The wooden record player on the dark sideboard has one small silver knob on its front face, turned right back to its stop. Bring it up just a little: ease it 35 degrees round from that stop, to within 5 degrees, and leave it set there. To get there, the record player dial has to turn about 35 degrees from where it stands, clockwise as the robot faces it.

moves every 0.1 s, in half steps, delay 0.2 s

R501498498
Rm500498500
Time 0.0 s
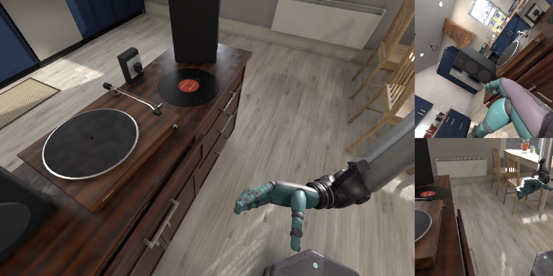C552 R531600278437493422422504563096t515488623i521606624m504606625r487607622l472604602e615526318

Ri498500500m500481499r500489501l500498501
Ri496500500m500456485r500458494l502476507
Ri495500500m502446462r502437467l506446496
R501500498m502460457r503451448l507440468
Ri498500500m502483470l505463455
Rl501490466
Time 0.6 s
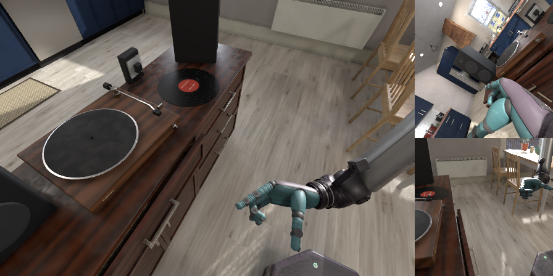C552 R531600278437493422422504563075t515488623i517605624m505552598r489549601l476561605e615526317

Rm500499494l500500486
Rt500501500i500499500m500500495r500500495l500501494
R499500502500502497500t500512501i500489501
R498502506499504492500t500515501i500487501
R494504515497508483500t500514501i500485501
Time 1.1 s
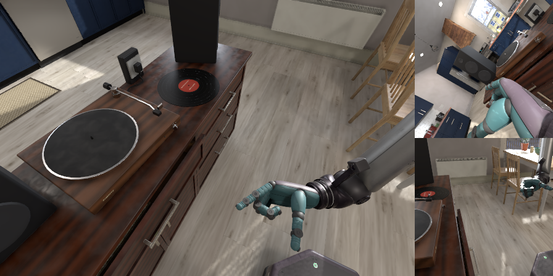C552 R531601278437493423422505563065t515492624i515601625m506543574r490540567l479539560e615526317

R489508526494512474500t500513500i500486500
R485510536493514468500t500514500i500487500
R482510539493516465500t500513500i500488500
R480512542495518462500t500511500i500488500
R477514543496518461500t500509500i500488500
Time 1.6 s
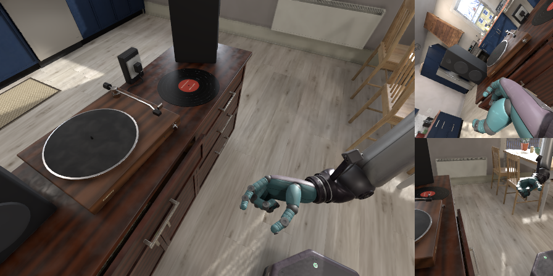C552 R528603284430502428430521568031t515515624i515578625m506543574r490540566l479539560e613517313

R476514544496518461500t500509500i500489500
R477514547496518461500t500509500i500495500
R476514549499518460500t500503500i500496500
R474514550502518460500t500504500
R473514552503520461500t500504499i500494499l500500499
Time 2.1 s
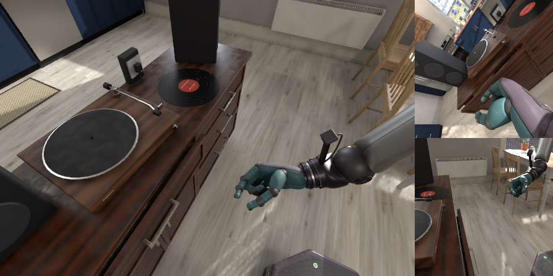C552 R522607295425522438449542575011t515527625i516565626m506543574r490540566l479539560e607505304

R471514555503520461500t501515495i502485495m500500498r500500498l500500498
R470516557505520462500t500505499i500495499m500501500r500500499l501500500
R469516561508518461500t500497501i499506501m500500501r500501500
R467518565509520462500l500500501
R465520568512520462500r500500501
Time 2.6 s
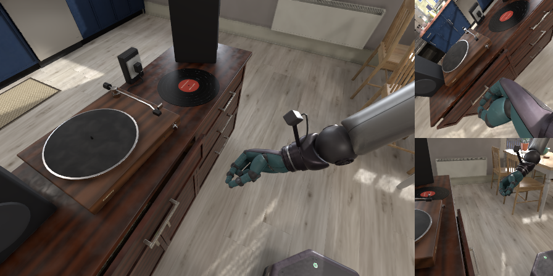C552 R516612308427545449474551582001t515535623i516557624m506544574r490540565l479539559e599498296

R461522570514520463500
R460524574517522465500
R458526578520522468500
R455526581522524472500
R453528584527526475500
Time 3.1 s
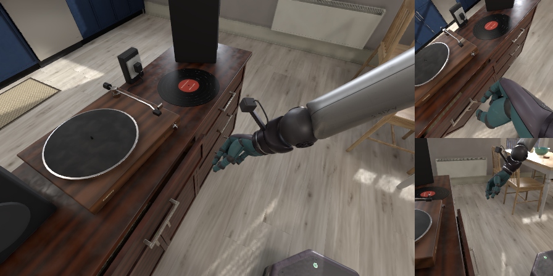C552 R508617323435566464498547588008t515530624i515563625m506543574r490540566l478539560e590498293

R453530587529526479500
R452530586532528486500
R455530585533528491500
R456530584534528497500
R455528581535528503500
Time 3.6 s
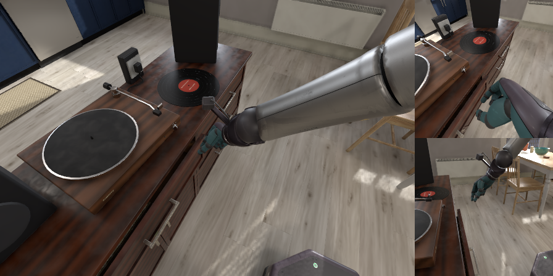C552 R499625342442581490522527594008t515530624i515563625m506543574r490540566l478539560e562506280

R459528576534530507500
R461526570532528510500
R467524560528526512500
R473522552524522514500
R482518539518518513500
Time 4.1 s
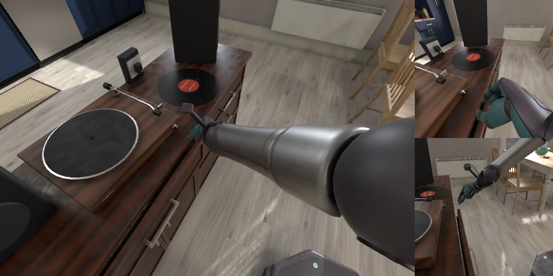C552 R488632361441577524543505590008t515530624i515563625m506543574r490540566l478539560e535536261

R488512524513512509500
R495506514
hold
hold
hold
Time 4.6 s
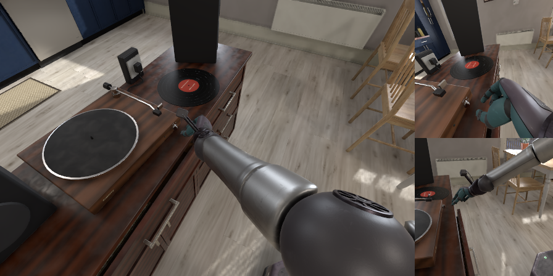C552 R485634367439571536551500586008t515530624i515563625m506543574r490540566l478539560e531549257

R503498500
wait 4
R504498501
hold
hold
hold
R497502505
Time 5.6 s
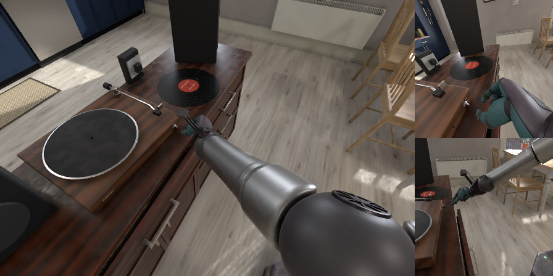C552 R485634367439571536551500586008t515530624i515563625m506543574r490540566l478539560e531549257

R490506510
R480514518
R475518522
R471520521
R472516522
R477514518
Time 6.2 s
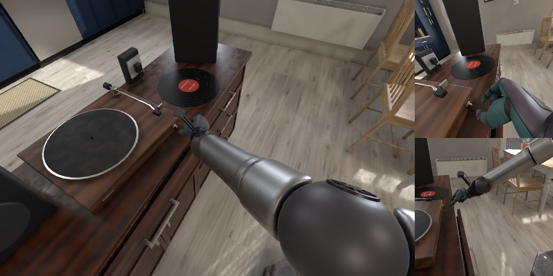C552 R482636370439571536551500586008t515530624i515563625m506543574r490540566l478539560e532551262

R481508513
R489506509
R494502505
R498500503
hold
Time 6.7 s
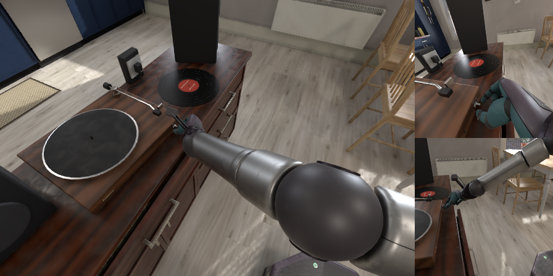C552 R477640374439571536551500586008t515530624i515563625m506543574r490540566l478539560e534555269

hold
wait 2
R498500499t500504500i500497500
hold
R498500499t499504500
Rt499504500i500497500
